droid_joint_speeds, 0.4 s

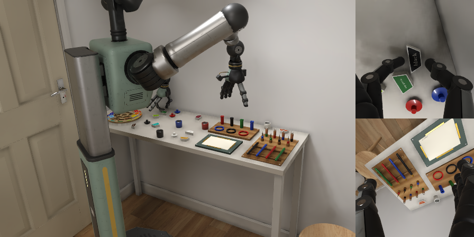R joints 125 28 -124 106 -66 25 74, 522 -156 274, 0 0 -100, 0 100 0, 126, tips 0 -75 145, 23 74 147, 0 74 147, -23 74 147. L joints 79 66 -103 79 -70 -11 -77, 484 562 34, -3 20 -98, 100 -1 -3, 33, tips 0 26 145, 23 -103 129, 0 -24 147, -23 -103 129. Torso joints 761. Base. Camera -399 -1347 797, 43 82 -38, 88 -48 -6

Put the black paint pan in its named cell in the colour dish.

[0.00, 0.00, 0.00, 0.00, 0.00, 0.00, 0.00, 0.00, 0.000, 0.000, 0.000, 0.000, 0.000, 0.000, 0.000, 0.000, 0.000, 0.000, 0.000, 0.000, -0.05, -0.02, -0.01, -0.04, 0.07, 0.01, -0.01, 0.94, 0.000, -0.012, 0.000, 0.000, 0.000, 0.000, 0.000, 0.014, 0.000, 0.000, 0.000, 0.000, 0.000, 0.000, 0.000, 0.000]
